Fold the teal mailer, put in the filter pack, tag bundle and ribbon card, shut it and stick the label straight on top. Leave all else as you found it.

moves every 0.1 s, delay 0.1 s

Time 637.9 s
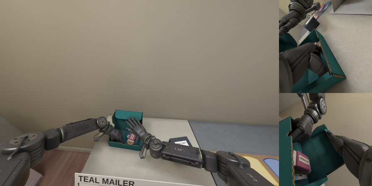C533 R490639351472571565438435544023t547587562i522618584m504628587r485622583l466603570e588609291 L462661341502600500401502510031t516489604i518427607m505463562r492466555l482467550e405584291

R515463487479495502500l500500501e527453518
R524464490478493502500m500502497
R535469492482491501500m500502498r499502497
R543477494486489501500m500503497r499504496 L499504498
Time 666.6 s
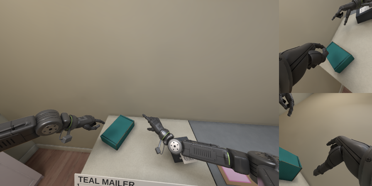C533 R509620352445550566468414539060t513489603i513589604m505537563r492534556l482533550e606596284 L438610329506599508441510420000t534432579i524400598m504469566r492470555l482469547e374555251

Lt507486484m500415496r494412511l483433521
Lt501492490i500493493r497435485l487440497
Lt498496495i500497497m500483487l495467485
Lt498499499m500494495r500492492l501491493
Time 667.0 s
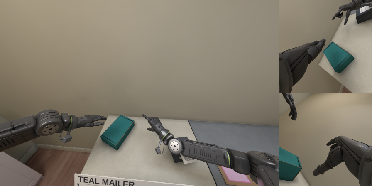C533 R509620352445550566468414539060t513489603i513589604m505537563r492534556l482533550e606596284 L438610329506599508441510420023t548414563i523381583m504377591r486387590l466409582e374555252

Ll502495495
Lt500500501
Lt500500502l500497497
Lt501500500
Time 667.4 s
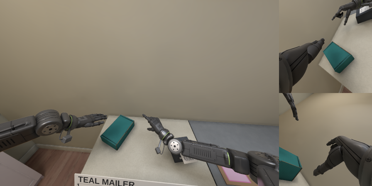C533 R509620352445550566468414539060t513489603i513589604m505537563r492534556l482533550e606596284 L438610329506599508441510420025t546413562i523380581m504371586r486379582l467398573e374555251

hold
hold
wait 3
Lt499500500 B499500497
B496500488
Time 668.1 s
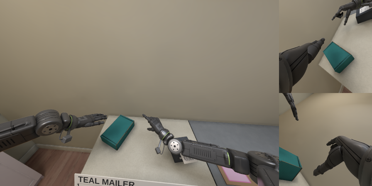C533 R509620352445550566468414539060t513489603i513589604m505537563r492534556l482533550e606596284 L438610329506599508441510420025t547413562i523380581m504371586r486379582l467396572e374555251

B490499474
B485498458
B480498445
B477498435
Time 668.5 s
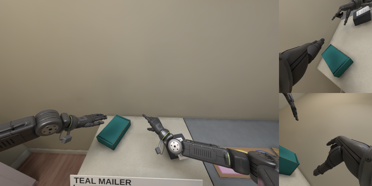C533 R509620351445551566467414539060t513489603i513589604m505537563r492534556l482533550e607596283 L438610329506599508441510420025t546413562i523380581m504371586r486379582l467396572e374555250

B474499428
B472499423
B472499421
B473498424
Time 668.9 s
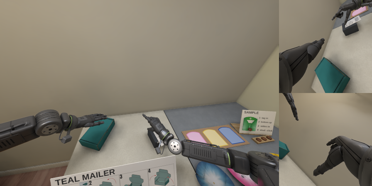C533 R509620351445550566468414539060t513489603i513589604m505537563r492534556l482533550e606596284 L438610329506599508441510420025t546413562i523380581m504371586r486379582l467396572e373555251

B475498430
B477498438
B482499449
B487499463
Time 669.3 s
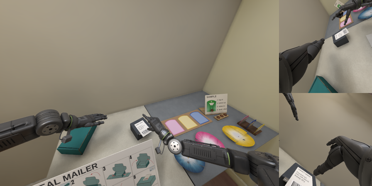C533 R508620352445550566468414539060t513489603i513589604m505537563r492534556l482533550e605596284 L438610330506599508441510420025t546413562i523380581m504371586r486379582l467396572e373555252

B492499478
hold
hold
hold
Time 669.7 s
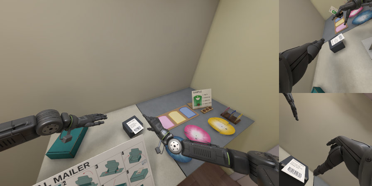C533 R508620352445550566468414539061t513489603i513589604m505537563r492534556l482533550e606596285 L438610330506599508441510420025t546413562i523380581m504371586r486379582l467396572e374555252

hold
hold
hold
hold
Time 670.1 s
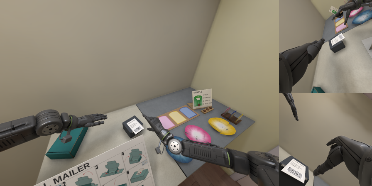C533 R509620351445550566468414539061t513489603i513589604m505537563r492534556l482533550e606596284 L438610329506599508441510420025t546413562i523380581m504371586r486379582l467396572e374555251

hold
hold
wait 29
R500501498t500502501i500498501
R499508495t499511501i499489501
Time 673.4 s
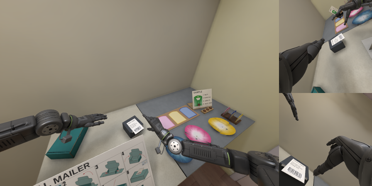C533 R509620352445550566468414539060t513489603i513589604m505537563r492534556l482533550e606596284 L438610329506599508441510420025t546413562i523380581m504371586r486379582l467396572e374555251

R497517491501500501500t499516501i499484501
R496524488502500501500t500513500i500487500
R495527487502500502500t500511500i500489500
R496527487t500512500i500487500
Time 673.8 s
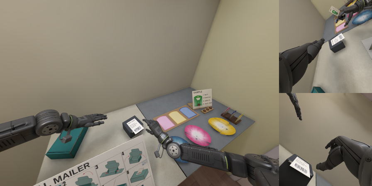C533 R508626349444549567468413538037t513505604i513573605m505537563r492534556l482533550e605599283 L438610329506599508441510420025t546413562i523380581m504371586r486379582l467396572e374555252

R496526487501500501500t500514500i500487500
R497523490501500501500t501509499i501493499m500500499r500500499l500500499
R497520495t500498500i500499500r499500500l501500500
R498518498t500501500i500498500l501500500
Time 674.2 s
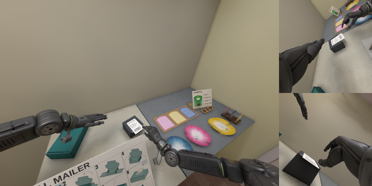C533 R506635345444547568470412536017t513518604i513560605m505537562r492534555l482533550e602604282 L438610329506599508441510420025t546413562i523380581m504371586r486379582l467396572e374555252

R498516501t500506499i500493499
R498514501t502522494i503480494m500500498r500500498l500500498
R499514502t500501500i500500501m500500501r501500500l500500501
R498514501t500507499i500495499m501500500r501500499l500501500
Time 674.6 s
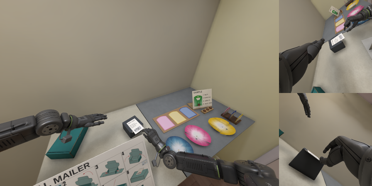C533 R505640346443547568470412536001t514529602i515548602m505537561r491534555l482533549e599607282 L438610329506599508441510420025t546413562i523380581m504371586r486379582l467396572e374555252

R499513501t499491503i498510503m500500502r500500501l500500501
R499509501m500500501
R500504500
hold
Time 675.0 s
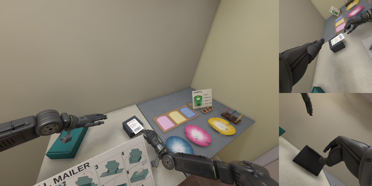C533 R505645347443547568470412536012t513522604i513557606m505537563r492534555l482533550e597609282 L438610329506599508441510420025t546413562i523380581m504371586r486379582l467396572e374555252

hold
R496500505
R492500510e490501510
R488500515
R487500516
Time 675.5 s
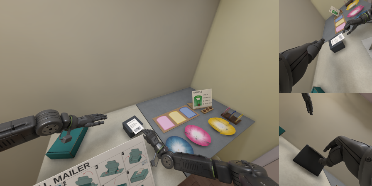C533 R504645348443547568470412536014t513520605i513558606m505537563r492534555l482533550e595609283 L438610329506599508441510420025t546413562i523380581m504371586r486379582l467396572e374555252

R487500516
R488499515
R492499510
hold
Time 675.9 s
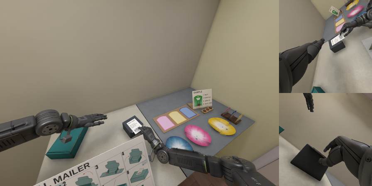C533 R499645354443547568470412536014t513520605i513558606m505537563r492534555l482533550e590610287 L438610329506599508441510420025t546413562i523380581m504371586r486379582l467396572e374555251

hold
hold
Rt500504500i500496500
Rt500507500i500494500
Ri500494500
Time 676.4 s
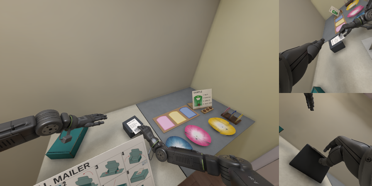C533 R498645355443547568470412536013t513521605i513557606m505537563r492534555l482533550e589611287 L438610329506599508441510420025t546413562i523380581m504371586r486379582l467396572e374555251

Rt500505500i501493500
Rt500505500i501493500
Rt500505500i501493500
Rt500505500i501493499
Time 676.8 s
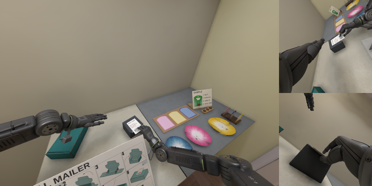C533 R498645355444547568470412536001t513528605i514549606m505537563r492534555l482533550e589611287 L438610329506599508441510420025t546413562i523380581m504371586r486379582l467396572e374555251

Rt500505500
Rt500506499i500497499
Rt501509497i502489496m500500499r500500499l500500499
R500500500t501515493i503480491m500500497r500500497l501500498
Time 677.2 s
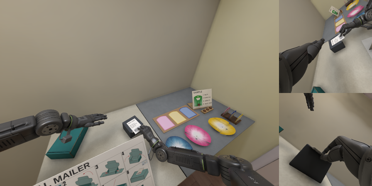C533 R498645355443547568470412536000t513533605i514546606m505537563r492534555l482533550e589610287 L438610329506599508441510420025t546413562i523380581m504371586r486379582l467396572e374555252

Rt502520490i504474487
Rt502518491m500500497r500500498l501500498
Ri504476488m500500497r500500498l501500498
Rr500500498
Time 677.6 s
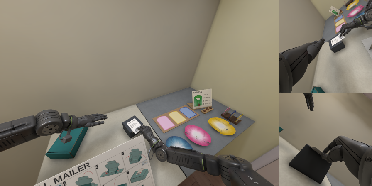C533 R498645355443547568470412536000t513536604i515544606m505537559r492534553l483533548e589610288 L438610329506599508441510420025t546413562i523380581m504371586r486379582l467396572e374555252

Rm500500497r500500498l500500498
hold
Rm500500498r500500498l500500498
R501500499m500500498r500500498
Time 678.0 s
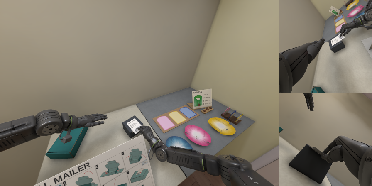C533 R498645355443547568470412536000t513535604i514544606m505537556r492533550l482533545e589610288 L438610329506599508441510420025t546413562i523380581m504371586r486379582l467396572e374555252

R503493497500500500500
R505484494501500501500
R508475490504500502500m500501499r500501499l500501499
R511469486506500504500
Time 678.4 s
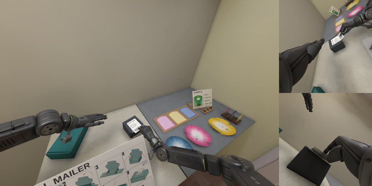C533 R499642354443546568471411536000t512536603i514543605m505537554r492533549l482533544e590610287 L438610329506599508441510420025t546413562i523380581m504371586r486379582l467396572e374555251

R511462486506500505500e518488495
R510457488505500504500e520485496
R510450495503499503500e520481499
R509450502502498502500t504517492m500500499r500501499l500501499e518479502
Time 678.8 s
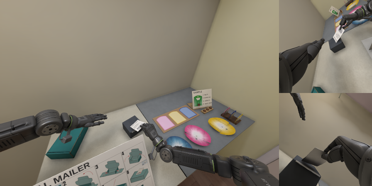C533 R502629350441539571475408530000t512536603i514543605m505538553r492534548l482534543e597606285 L438610329506599508441510420025t546413562i523380581m504371586r486379582l467396572e374555252

R506462504
hold
R501493500
Rr499501500
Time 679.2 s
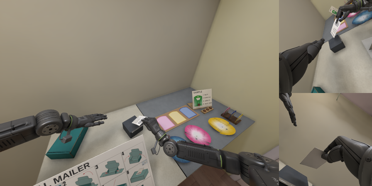C533 R504617351440538570476407529000t512536603i514542605m505538552r492535547l482535543e602601285 L438610329506599508441510420025t546413562i523380581m504371586r486379582l467396572e374555252

hold
hold
B501500505
B503500514
